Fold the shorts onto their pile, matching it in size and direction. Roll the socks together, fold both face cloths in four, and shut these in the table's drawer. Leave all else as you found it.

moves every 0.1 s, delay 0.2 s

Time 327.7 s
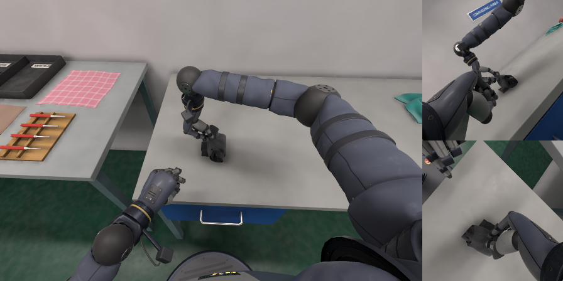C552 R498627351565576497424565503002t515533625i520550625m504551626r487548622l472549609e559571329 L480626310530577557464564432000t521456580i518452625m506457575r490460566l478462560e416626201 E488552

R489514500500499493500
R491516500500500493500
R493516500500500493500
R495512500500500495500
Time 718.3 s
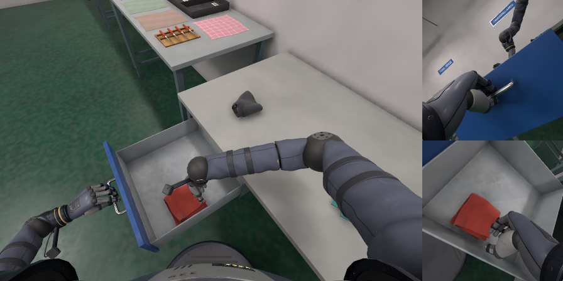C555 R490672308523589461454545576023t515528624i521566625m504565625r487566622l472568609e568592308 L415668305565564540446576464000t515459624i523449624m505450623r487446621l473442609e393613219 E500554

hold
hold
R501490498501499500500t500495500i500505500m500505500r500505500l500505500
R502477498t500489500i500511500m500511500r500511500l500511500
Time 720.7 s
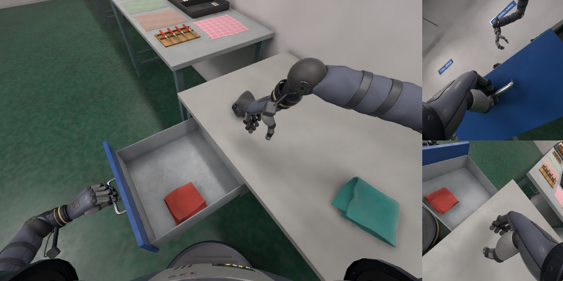C555 R542612339518597482431525568044t515517624i521576625m504576625r487577622l472578609e620559291 L415668305565564540446576464000t515459624i523449624m505450623r487447621l473442609e393613219 E500554

R548496487503496504500
R547497486503497504500
R547498483503497503500
R546499481503496503500
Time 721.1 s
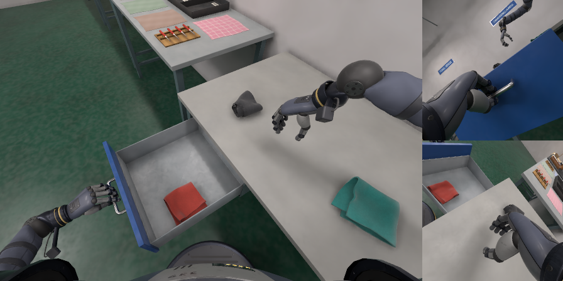C555 R563610336513598488426518565044t515517624i521576625m504576625r487577622l472578609e633557271 L415668305565564540446577464000t515459624i523449624m505450623r487447621l473442609e393613219 E500554

R545499479503497504500
R545500478503497504500
R544501475502497503500
R542501473502497503500
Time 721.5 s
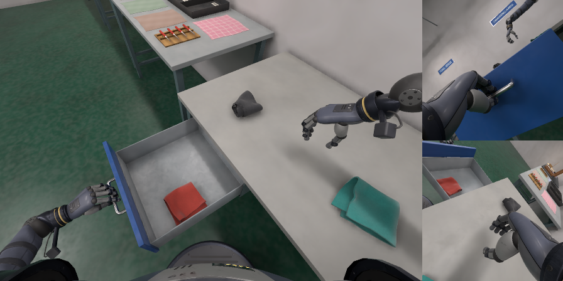C555 R581609329509599493422512562044t515517624i521576625m504576625r487577622l472578609e640554250 L415668305565564540446577464000t515459624i523449624m505450623r487447621l473442609e393613219 E500554

R541501471502498504500
R539502469502498504500e497492460
R537503467503497503500e495496461
R536503465503497504500e493496465
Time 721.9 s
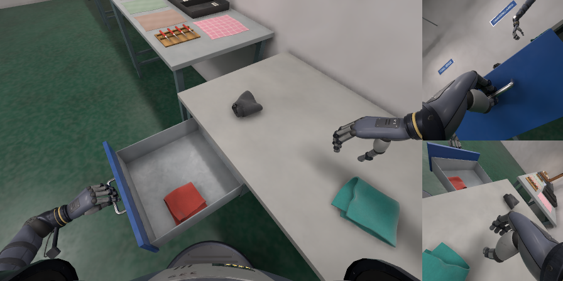C555 R601610317503600498419504559044t515517624i521576625m504576625r487577622l472578609e641549230 L415668305565564540446577464000t515459624i523449624m505450623r487447621l473442609e393613219 E500554

R535506464503497505500
R534509463503497505500
R532510463503497505500
R529511464503498505500
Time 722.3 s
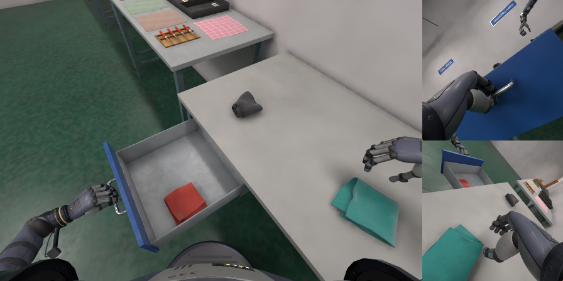C555 R617612302497600503417496556044t515517624i521576625m504576625r487577622l472578609e638547214 L415668305565564540446576464000t515459624i523449624m505450623r487447621l473442609e393613220 E500554

R523509470502498504500
R516507479501499502500
R508504489501499501500
hold
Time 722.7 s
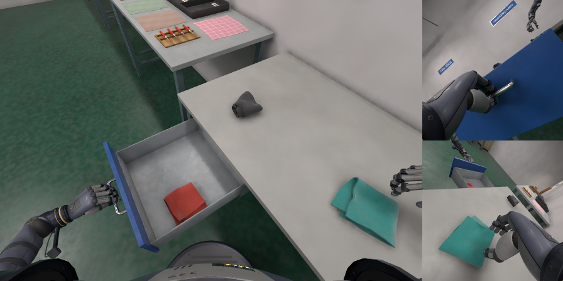C555 R628616288489599507416487552044t515517624i521576625m504576625r487577622l472578609e634548204 L415668305565564540446576464000t515459624i523449624m505450623r487447621l473442609e393613220 E500554

hold
hold
hold
hold
